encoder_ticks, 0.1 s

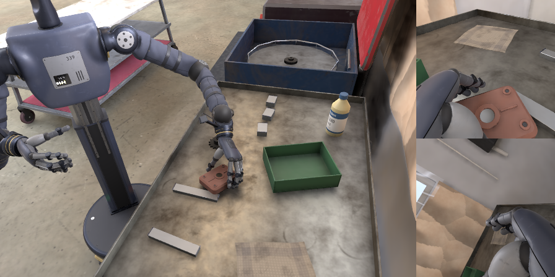R joints 10 24 -13 131 -130 41 -95, 490 -53 296, 16 98 8, 98 -15 -10, 96, tips 15 -12 123, 21 106 124, 4 106 125, -13 107 122, -28 104 102. L joints 13 56 -20 91 69 -34 30, 584 355 34, 22 -54 -82, -96 -24 -10, 96, tips 15 12 123, 21 -106 124, 4 -106 125, -12 -107 121, -28 -105 102. Torso joints 819. Camera 1214 63 787, -71 29 -64, 43 90 -7
2163,2320,1900,3535,573,2517,969,96,15,-12,123,21,106,124,4,106,125,-13,107,122,-28,104,102,2199,2682,1821,3084,2830,1656,2391,96,15,12,123,21,-106,124,4,-106,125,-12,-107,121,-28,-105,102,819

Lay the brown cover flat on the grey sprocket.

2163,2320,1900,3535,574,2516,969,96,15,-12,123,21,106,124,4,106,125,-13,107,122,-28,104,102,2196,2678,1819,3079,2830,1661,2385,96,15,12,123,21,-106,124,3,-106,126,-13,-107,121,-28,-104,102,819
